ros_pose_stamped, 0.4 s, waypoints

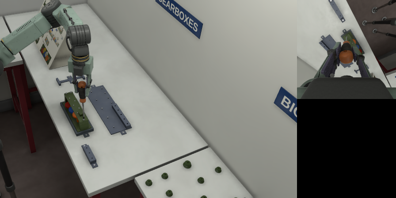R 377 -418 1047, 0 0 -100, -54 84 0, 31. Base. Camera -321 -1193 1921, 63 41 -66, 61 -79 9
pose: {position: {x: 0.3767, y: -0.4180, z: 1.0475}, orientation: {x: 0.279, y: -0.960, z: 0.000, w: 0.001}}
gripper: {position: 0.0310}
base: {forward: 0.0000, left: 0.0000, turn_left: 0.000}

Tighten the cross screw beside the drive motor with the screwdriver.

pose: {position: {x: 0.3779, y: -0.4180, z: 1.0478}, orientation: {x: 0.643, y: -0.766, z: 0.001, w: 0.000}}
gripper: {position: 0.0016}
base: {forward: -0.0001, left: 0.0000, turn_left: 0.000}
